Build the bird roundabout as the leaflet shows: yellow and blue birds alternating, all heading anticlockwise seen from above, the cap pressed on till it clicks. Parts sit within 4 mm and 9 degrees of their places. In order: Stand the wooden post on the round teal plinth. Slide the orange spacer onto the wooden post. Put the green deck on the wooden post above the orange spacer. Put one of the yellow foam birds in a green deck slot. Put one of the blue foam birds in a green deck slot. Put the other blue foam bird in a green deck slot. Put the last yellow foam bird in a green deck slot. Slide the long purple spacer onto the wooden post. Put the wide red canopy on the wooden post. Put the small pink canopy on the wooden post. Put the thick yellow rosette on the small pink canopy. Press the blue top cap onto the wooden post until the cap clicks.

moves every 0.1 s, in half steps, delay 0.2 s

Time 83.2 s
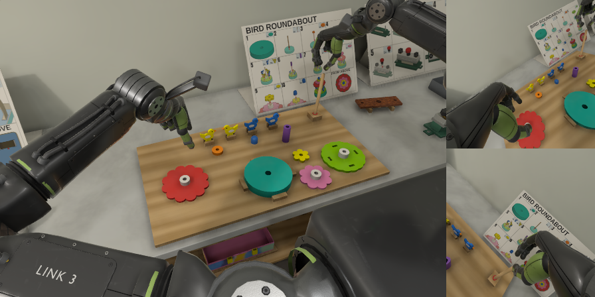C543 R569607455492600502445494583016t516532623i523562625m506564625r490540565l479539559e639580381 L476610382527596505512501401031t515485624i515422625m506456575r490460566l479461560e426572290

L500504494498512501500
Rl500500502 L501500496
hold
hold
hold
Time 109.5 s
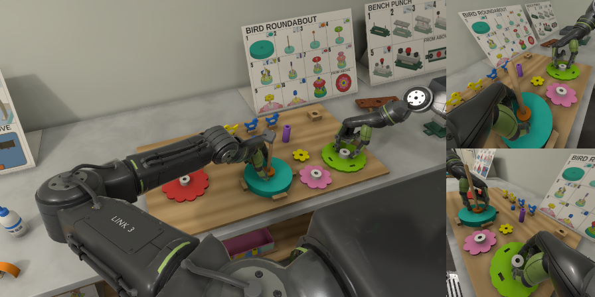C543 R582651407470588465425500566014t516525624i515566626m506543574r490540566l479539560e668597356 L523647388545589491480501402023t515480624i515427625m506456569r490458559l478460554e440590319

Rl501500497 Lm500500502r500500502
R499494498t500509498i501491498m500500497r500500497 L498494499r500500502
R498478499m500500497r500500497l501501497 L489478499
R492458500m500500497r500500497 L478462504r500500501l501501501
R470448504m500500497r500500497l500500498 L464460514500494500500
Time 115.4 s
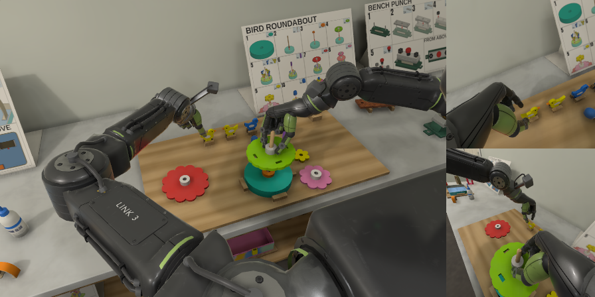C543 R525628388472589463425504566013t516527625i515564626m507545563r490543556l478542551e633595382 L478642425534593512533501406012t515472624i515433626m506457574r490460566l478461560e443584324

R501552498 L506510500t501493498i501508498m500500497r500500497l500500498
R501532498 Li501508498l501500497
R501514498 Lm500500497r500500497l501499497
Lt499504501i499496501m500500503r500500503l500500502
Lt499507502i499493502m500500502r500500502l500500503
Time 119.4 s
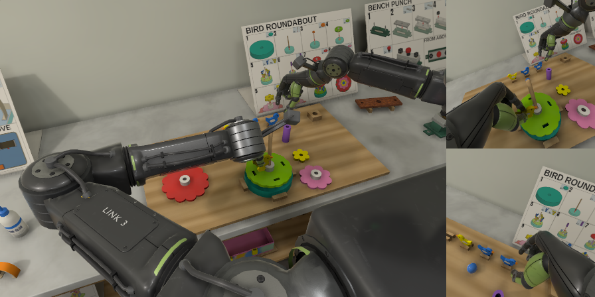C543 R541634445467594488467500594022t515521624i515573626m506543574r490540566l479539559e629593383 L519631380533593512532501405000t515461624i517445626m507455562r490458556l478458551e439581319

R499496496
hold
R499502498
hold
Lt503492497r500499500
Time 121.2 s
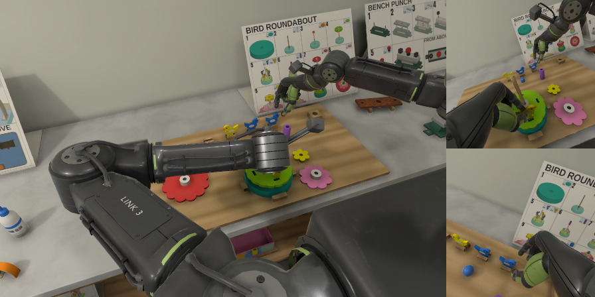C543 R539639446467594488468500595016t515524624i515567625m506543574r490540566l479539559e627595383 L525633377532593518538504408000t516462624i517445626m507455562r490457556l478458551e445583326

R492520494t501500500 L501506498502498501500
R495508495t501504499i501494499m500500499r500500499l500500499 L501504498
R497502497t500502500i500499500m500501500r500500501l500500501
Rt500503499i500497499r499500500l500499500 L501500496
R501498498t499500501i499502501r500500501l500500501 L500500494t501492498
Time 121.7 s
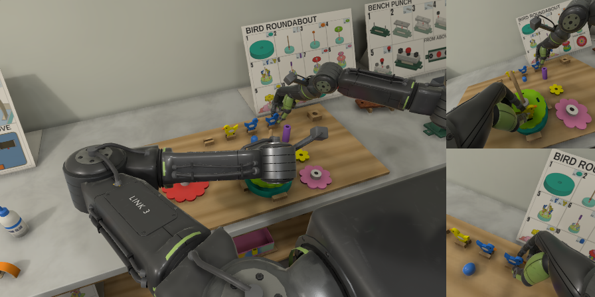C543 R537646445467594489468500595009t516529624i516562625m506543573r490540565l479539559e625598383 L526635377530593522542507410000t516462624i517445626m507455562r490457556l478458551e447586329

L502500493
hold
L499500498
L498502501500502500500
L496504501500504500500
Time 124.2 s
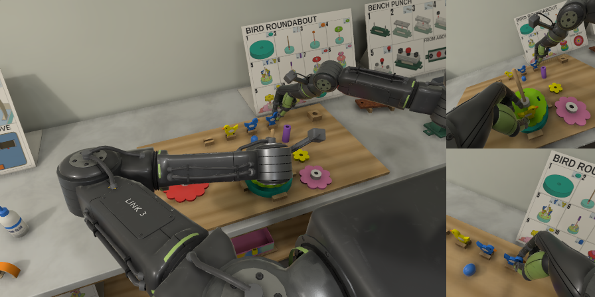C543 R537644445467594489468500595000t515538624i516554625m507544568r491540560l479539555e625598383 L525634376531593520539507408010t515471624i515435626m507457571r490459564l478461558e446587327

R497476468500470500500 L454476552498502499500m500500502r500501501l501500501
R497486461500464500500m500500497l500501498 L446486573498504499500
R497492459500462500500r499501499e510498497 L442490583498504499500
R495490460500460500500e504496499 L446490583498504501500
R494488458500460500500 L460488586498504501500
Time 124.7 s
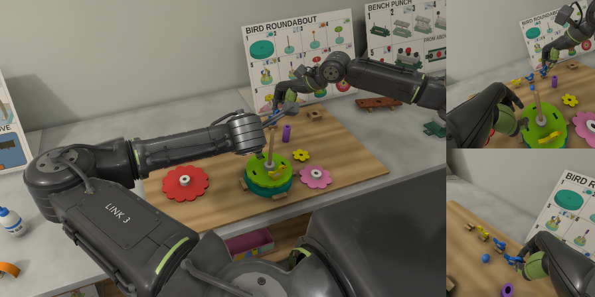C543 R536638437470593481446500584000t515538624i516554625m507544564r491541557l479541552e628596383 L513628389532593518537505407010t515471624i515436626m506457574r490460566l479461559e440580321

R496490457500462500500m500501499r500502499l500501499 L476490592498504499500e524490533
R496492457500462500500e498502499 L495490595e540490547
R497490459500462500500e488506503 L510490597498502501500
R497490459500462500500e485508504 L516492595498504501500
R496490457498460501500e484506502 L517488591500504500500
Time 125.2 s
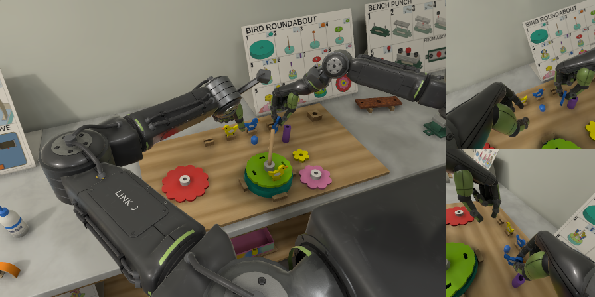C543 R535636426479594472419500559000t515538624i516554625m507545563r490543556l478542551e628595383 L506626414534593514534502406010t515471624i515436626m506457574r490460566l479461559e445577326

R494490456498460501500e482502503 L516490572500502500500
R494492456500462500500 L513494553
R494490456500462500500 L507498525500500500500
R494490456499462498500 L504498505
R494490458499462498500
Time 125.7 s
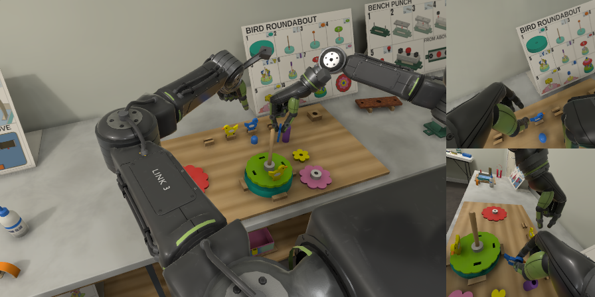C543 R535634415491594466403500526000t515538624i516554625m507545563r490543556l478542551e625597383 L509624435534593512532500405010t515471624i515436626m506457574r490460566l479461559e460577339

R493490458500462500500
R494490456500462500500
R494490456500462500500
R494490456500462500500
R494492458500462500500
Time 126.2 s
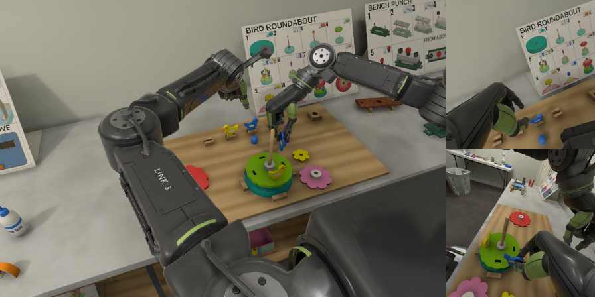C543 R534632403504594465401500489000t515538624i516554625m507545563r490543556l478542551e619597384 L510624435534593512532500405010t515471624i515436626m506457574r490460566l479461559e461577340

R496492464500468500500
R497494474499478498500
R500496484499488498500
hold
R501498498
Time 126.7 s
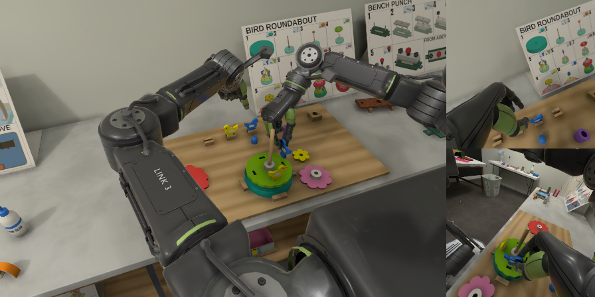C543 R533630394514594468408501462000t515538624i516554625m507545563r490543556l478542551e612597385 L509624435534593512532501405010t515471624i515436626m506457574r490460566l479461559e461577340

hold
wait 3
R501506498500506500500e508498500
R503516497500512500500
R503518497502516499500
R503516497502514499500
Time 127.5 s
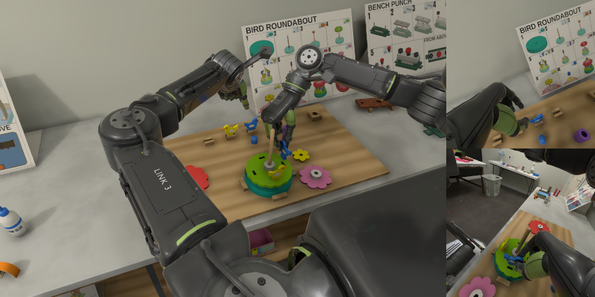C543 R533632394514593467407501464000t515538624i516554625m507545563r490543556l478542551e612596385 L509624435534593512532500405010t515471624i515436626m506457574r490460566l479461559e461577340

R501512498
R499506498
R499504498
hold
R502500499
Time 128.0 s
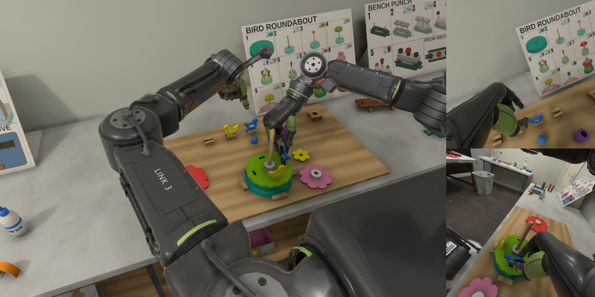C543 R533635394511594467404501471000t515538624i516554625m507545563r490543556l478542551e616598384 L510624435534593512532501405010t515471624i515436626m506457574r490460566l479461559e461577340

R504500499
R506500498
R504498499
R501500498500502500500
R497502497
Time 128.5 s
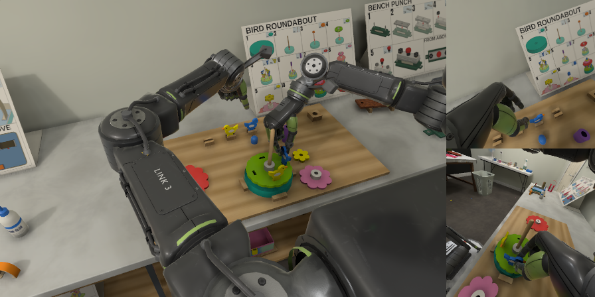C543 R534636394511594467404501471000t515538624i516554625m507545563r490543556l478542551e617599384 L510624435534593512532501405010t515471624i515436626m506457574r490460566l479461559e461577340

R499504496500504500500
R501504496t502508497i501493498
R501502498502502499500
hold
hold
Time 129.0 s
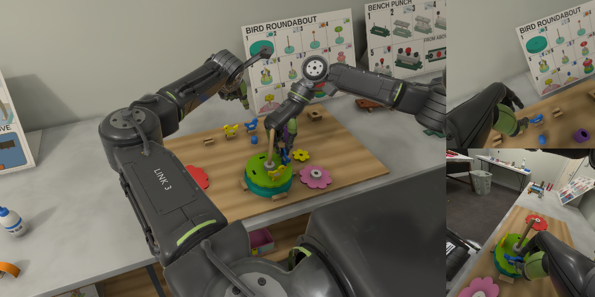C543 R534637394510594467404501474000t515538624i516555625m507545563r490543556l478542551e617600384 L510624435534593512532500405010t515471624i515436626m506457574r490460566l479461559e461577340

hold
Rt501506498i501494498
Rt500502499i500498499
Rt500499500i500501500
Rt500497500i499503500
Rt500495500i499505500
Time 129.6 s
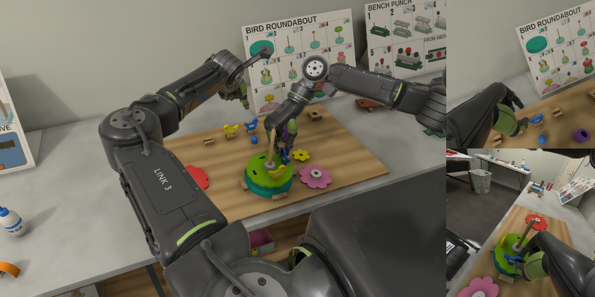C543 R534637394511594467403502474000t515538624i516555625m507545563r490543556l478542551e618600384 L510624435534593512532500405010t515471624i515436626m506457574r490460566l479461559e461577340

Rt500492500i499509500m500498503r500498504l500499504
Rt500495500i499507500m500499504r500499503l500499503
Rm500499507r500498507l501498505
R499496498l500500503 L499500498
R497478505m500500502r500500504l500500503 L499518498
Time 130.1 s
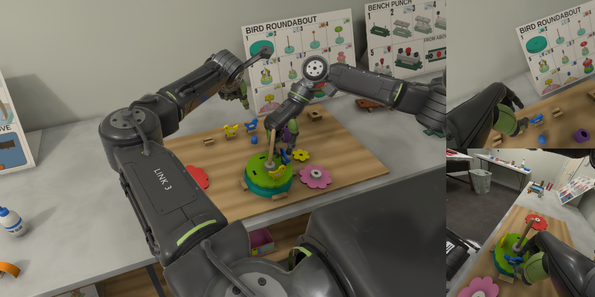C543 R534637394511594467403502474009t515530624i515564625m507544565r490542559l478541553e618599384 L510624435534593512532501405010t515471624i515436626m506457574r490460566l479461559e461577340

R496460514500502500500m499500502r500500502l500500502 L499538498
R495458520500510500500t500500501i500499500r500500502 L499544498
R497464526500518500500m500500502l500500501 L499538498
R500474531500526500500m500500502l500500501 L501522496
R501482535500532500500m500500502 L501506496
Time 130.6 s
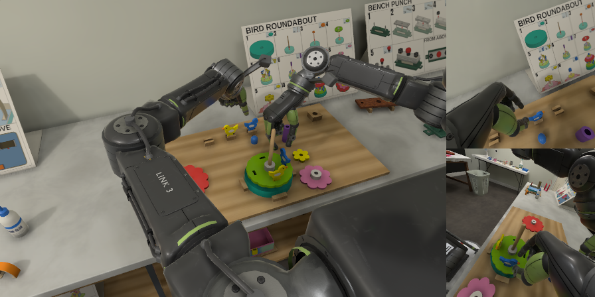C543 R533631397510594467403502477010t515530624i515565625m506543571r490540565l478540558e616597385 L509631435534593512532500405010t515471624i515436626m506457574r490460566l479461559e461581340

R501484535500536500500m500500502
R501484535501536502500e517486501
R501486535501536502500l501499501
R501486533500536500500
R499486534500536500500
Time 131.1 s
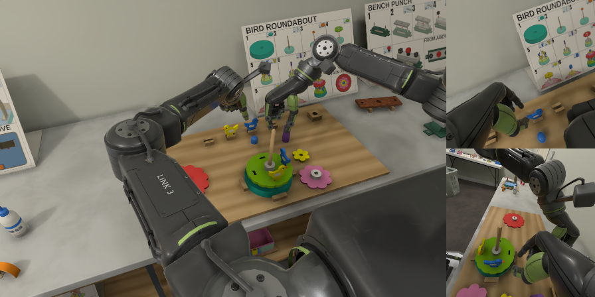C543 R533626407499594465400501507009t515530625i515564626m506543574r490541566l478540559e621593385 L509634435534593512532501405010t515471624i515436626m506457574r490460566l479461559e461583340

R500486535501536502500
R499486534502536501500
R501486533502534499500
R501486533500534500500
R499486534500536500500
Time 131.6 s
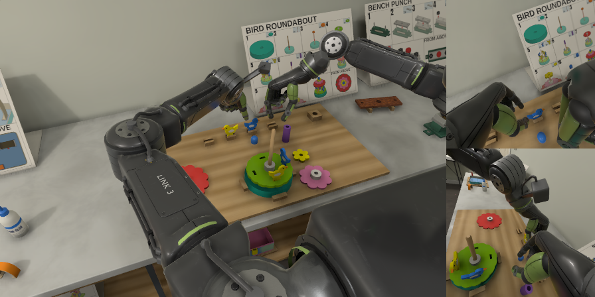C543 R532623417486594468408500540009t515530625i515564625m506543574r490540566l479539560e625591385 L509634435534593512532500405010t515471624i515436626m506457574r490460566l479461559e461583340

R499484534500536500500
R499484534500536500500e501480502
R499486534502536499500
R498486532502536501500
R500486531501536502500
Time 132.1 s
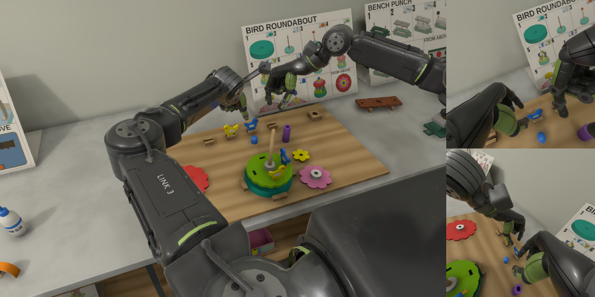C543 R532619427476593473427501568009t515530625i515564625m506543574r490540566l479539560e626587385 L509634435534593512532500405010t515471624i515436626m506457574r490460566l479461559e461583340

R501484533500536500500
R499486534500534500500
R496486530500534500500
R496488524502528499500
R499490517502520499500
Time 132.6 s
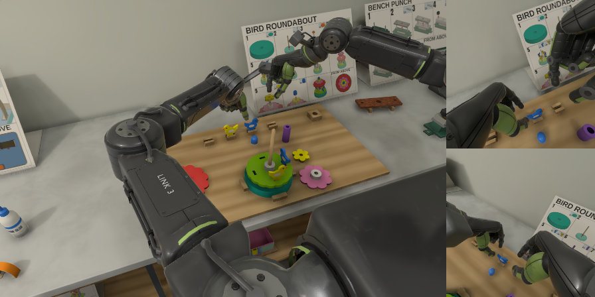C543 R531616437468593483453500588009t515530625i515564625m506543574r490540566l479539560e624584385 L509634435534593512532500405010t515471624i515436626m506457574r490460566l479461559e461583340

R500494508500510500500
R500496500500504500500
hold
hold
hold
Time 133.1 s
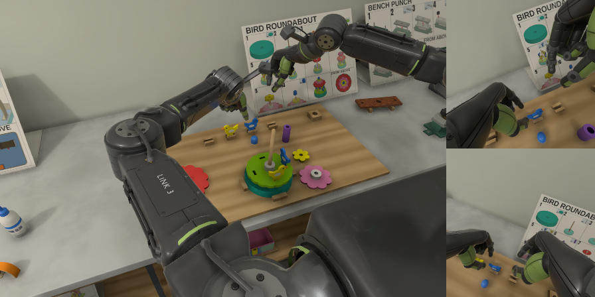C543 R531614442466593489468500595009t515530625i515564625m506543574r490540566l479539560e622582386 L509634435534593512532500405010t515471624i515436626m506457574r490460566l479461559e461583340

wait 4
L504516501
L512534505
L516542506
L516538504e522516512
L513530501
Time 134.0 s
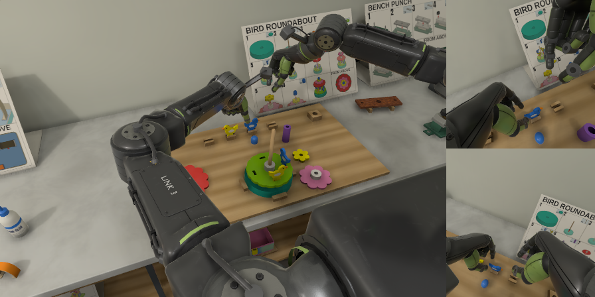C543 R531614442466593489468500595009t515530625i515564625m506543574r490540566l479539560e622582386 L511639436534593512532500405010t515471624i515436626m506457574r490460566l479461559e463585341

L508520500
L506510498
hold
hold
Lt500495500i500506500
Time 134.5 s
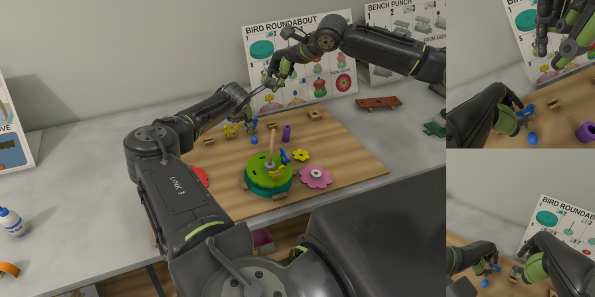C543 R531614442466593489468500595009t515530625i515564625m506543574r490540566l479539560e622582386 L514646437534593512532500405010t515471624i515436626m506457574r490460566l479461559e466588342

hold
Lt500495500i501507500
Lt500496500i501507500
Lt500496500i501507500
Lt500496500i501506499
Lt500499500
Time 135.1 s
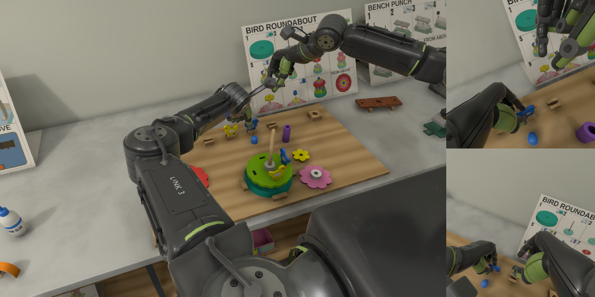C543 R531614442466593489468500595009t515530625i515564625m506543574r490540566l479539560e622582386 L514646437534593512532500405000t515465624i516444626m506457574r490460566l479461559e466588342

Lt501494498i501507498m500500499r500500499l500500499
L499496498t501489496i501509497m500500497r500500497l500500497
L499482498
L499468496502502499500m500500497r500500497l501499497
L498462486502510499500t501492497m500500497r500500497
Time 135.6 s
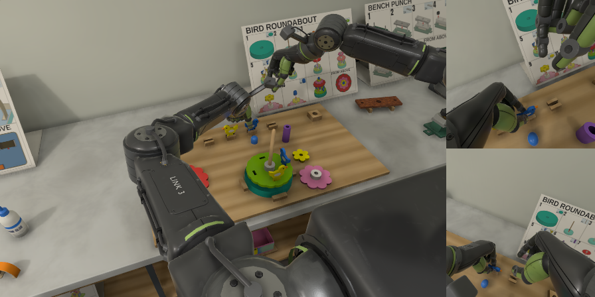C543 R531614442466593489468500595009t515530625i515564625m506543574r490540566l479539560e622582386 L513645437534593512532500405000t515464624i516447626m506457572r490460564l479461557e466588342

L499466475500520500500m500500497l501499498
L499476467500528500500m500500497r500500497l500500498
L499486461500534500500
L499490459500536500500m500500497r500499497l500500498
L501492458500536500500
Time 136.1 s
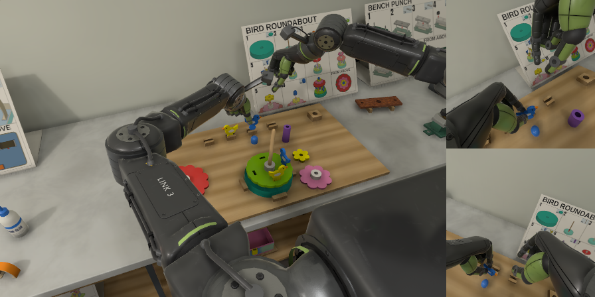C543 R531614442466593489468500595009t515530625i515564625m506543574r490540566l479539560e622582386 L513638432535593507516501401000t515464624i516447626m506457567r490460560l479460554e461585340

L501492458500536500500m500500497r500499498l500499498e479502485
L501490458500538500500e481504484
L501490458500538500500m500499498r500499499l500499499e483510484
L501492458498536501500e489512489
L501490458498536501500e491512490
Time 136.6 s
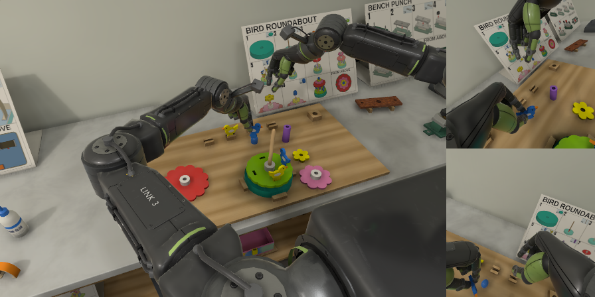C543 R531614442466593489468500595009t515530625i515564625m506543574r490540566l479539560e622582386 L514636420535593495482502402000t515464624i516447626m506457564r490459557l478459551e453586334

L501490458500538500500m500499500r499498499e494512493
L501492458500538500500e493510491
L501490458500536500500
L501490458499536498500
L501490458500536500500
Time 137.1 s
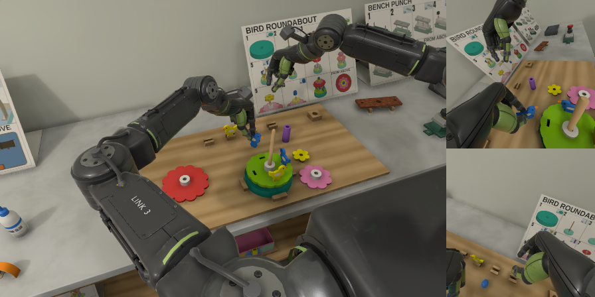C543 R531615442466593489468500595009t515530625i515564625m506543574r490540566l479539560e622582386 L513634409531594483449501414000t515464624i516447626m506455563r490457556l478458551e450588331

L501492458498536501500
L503490458498538501500
L503492458500538500500
L503492460500536500500
L501492458498536501500
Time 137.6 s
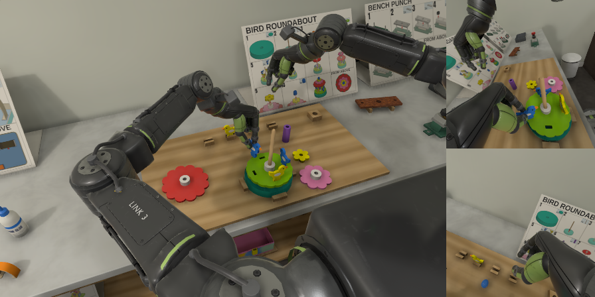C543 R531614442466593489468500595009t515530625i515564625m506543574r490540566l479539560e622582386 L513632398523594474423501436000t515463624i516447626m506455563r490457556l478458551e449590330

L501490460498534501500
L501492466500528500500e504492505
L501494475500520500500e504494505
L500496485500512500500
hold
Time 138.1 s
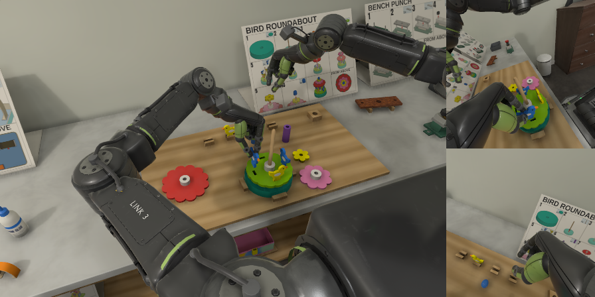C543 R531614442466593489468500595009t515530625i515564625m506543574r490540566l479539560e622582386 L513630388514594468408501462000t515463624i516447626m506455563r490457556l478458551e450590330

hold
hold
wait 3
L499498498501496498500
L499498498502492493500
L499498498504490491500
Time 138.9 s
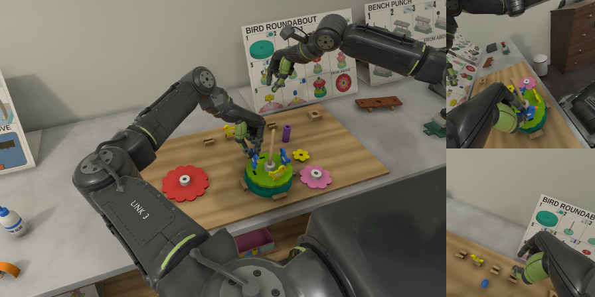C543 R531614442466593489468500595009t515530625i515564625m506543574r490540566l479539560e622582386 L514630387513594468406501465000t515463624i516447626m506455563r490457556l478458551e450590331

L502498499504490491500
L502500499504492493500
L501500498502492493500
hold
L499498498
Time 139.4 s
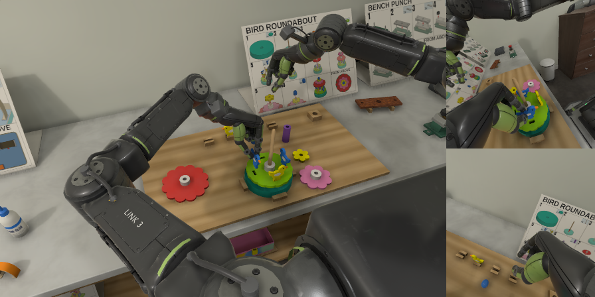C543 R531614442466593489468500595009t515530625i515564625m506543574r490540566l479539560e622582386 L514631387523593472410509457000t515463624i516447626m506455563r490457556l478458551e447593327

hold
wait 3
Lt502491498
L502498499
hold
L501498498
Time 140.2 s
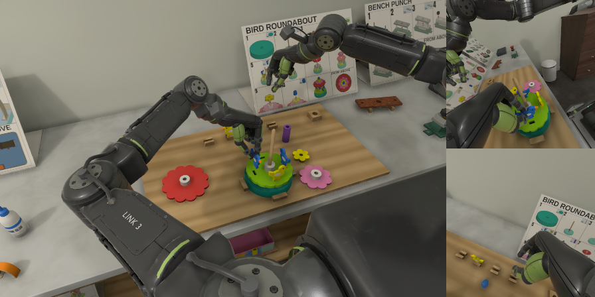C543 R531614442466593489468500595009t515530625i515564625m506543574r490540566l479539560e622582386 L514631387524593472411510456000t515463624i516447626m506455563r490457556l478458551e446594326

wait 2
L501506498499502504500
L502514499498504509500
L504516499499504511500
L504514499498502509500
L501510498497502505500
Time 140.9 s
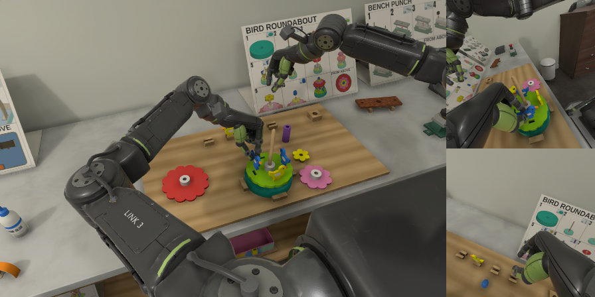C543 R531614442466593489468500595009t515530625i515564625m506543574r490540566l479539560e622582386 L514632387521593471410507457000t515463624i516447626m506455563r490457556l478458551e448593327

L499506498
L499504498
L501502498
L499500496
hold
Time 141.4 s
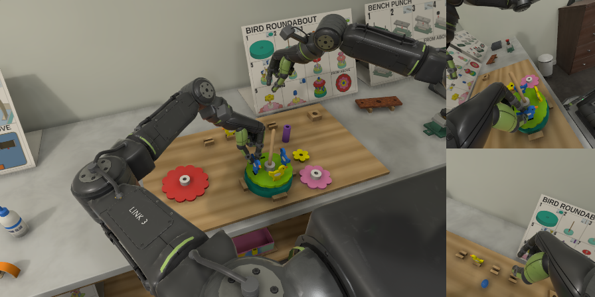C543 R531614442466593489468500595009t515530625i515564625m506543574r490540566l479539560e622582386 L514635388517594469409503458000t515463624i516447626m506455563r490457556l478458551e449594329

L495498497
hold
L499500498
L504504499
L504506499500502500500
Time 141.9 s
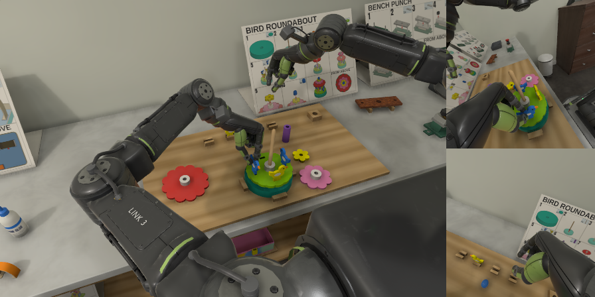C543 R531614442466593489468500595009t515530625i515564625m506543574r490540566l479539560e622582386 L514636387517594469409503458000t515463624i516447626m506455563r490457556l478458551e449594328

L502504499
L499502498502502499500
hold
hold
hold
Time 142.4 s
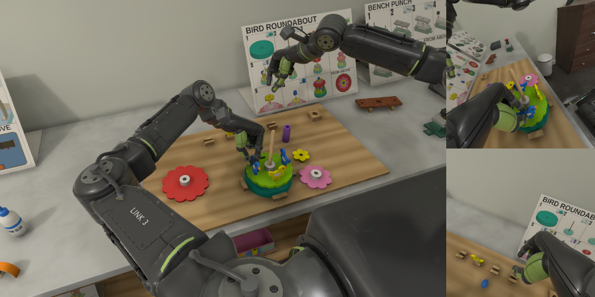C543 R531614442466593489468500595009t515530625i515564625m506543574r490540566l479539560e622582386 L514637388516594470409503460000t515463624i516447626m506455563r490457556l478458551e449595329

hold
Lt501496499i501505499
Lt500501500i500501500
Lt500502500i500498500
Lt500504500i499495500
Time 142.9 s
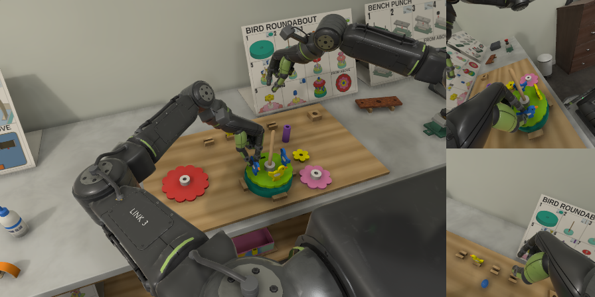C543 R531614442466593489468500595009t515530625i515564625m506543574r490540566l479539560e622582386 L514637387516594470409503460000t515463624i516447626m506455563r490457556l478458551e449595328

Lt500509499i498485500m500501503r500501502l500501501
Lt500509499i498483499m500501507r501503503l500501503
Lt500503500i499488499m500502505r500501505l500501503
Lt500498500i500499499m500500505r500501503l501501506
R492506494 L501486502m500500505r500500502
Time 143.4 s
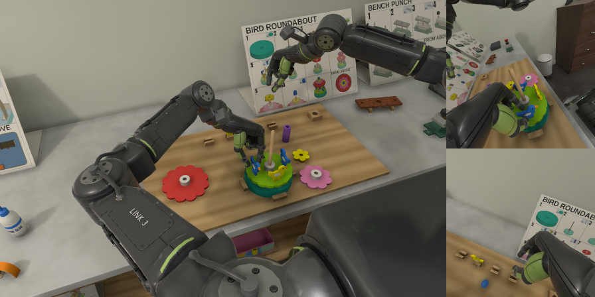C543 R531614442466593489468500595009t515530625i515564625m506543574r490540566l479539560e622582386 L514637388516594470409503460011t515473624i515436626m506456566r490458558l478459552e449595328

R474520489 L496468507t500498500r500501505l501501504
R455536481e466510505 L486458510500496500500i500502500e500474506
R440550477 L473464508498488501500m500500501r500501503
R431556476 L461476501498478501500m500500501r500500501
R430558474 L453486494500470500500r500500501
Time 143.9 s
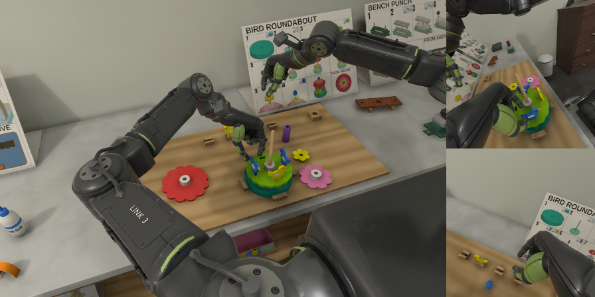C543 R526619440466593489468500595009t515530625i515564625m506543574r490540566l479539560e618584387 L513632389517594470409503459010t515471624i515435625m506457573r490460565l479461559e449592329

R439548475 L448492492500466500500
R453536480 L445496490500464500500
R472522487 L448496492500464500500
R490508494 L448496492498464501500
L448498492498466499500e470488450
